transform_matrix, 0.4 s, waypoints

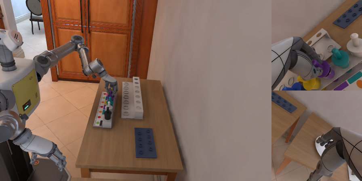R 407 -388 226, 0 0 -100, 100 0 0, 104, tips 9 -10 133, 25 112 135, 7 113 135, -11 113 131. L 545 312 137, 1 -1 -100, -100 3 -1, 7, tips 17 -39 134, 26 -63 136, 6 -61 135, -11 -47 60. Base. Camera 728 -884 908, 0 86 -52, 99 6 10
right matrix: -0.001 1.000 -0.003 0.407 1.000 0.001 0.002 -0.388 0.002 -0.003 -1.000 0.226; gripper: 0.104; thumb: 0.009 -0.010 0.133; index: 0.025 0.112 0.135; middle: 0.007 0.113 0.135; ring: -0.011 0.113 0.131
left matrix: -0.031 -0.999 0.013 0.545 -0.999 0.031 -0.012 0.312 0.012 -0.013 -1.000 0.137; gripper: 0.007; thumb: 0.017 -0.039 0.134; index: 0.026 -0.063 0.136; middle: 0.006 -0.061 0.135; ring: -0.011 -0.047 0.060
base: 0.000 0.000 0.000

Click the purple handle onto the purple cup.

right matrix: -0.001 1.000 -0.002 0.406 1.000 0.001 0.001 -0.387 0.001 -0.002 -1.000 0.226
left matrix: -0.031 -0.999 0.014 0.544 -0.999 0.031 -0.012 0.312 0.011 -0.014 -1.000 0.126; gripper: 0.000; thumb: 0.016 -0.052 0.130; index: 0.024 -0.054 0.133; middle: 0.006 -0.057 0.133; ring: -0.011 -0.046 0.060
base: 0.000 -0.001 -0.001
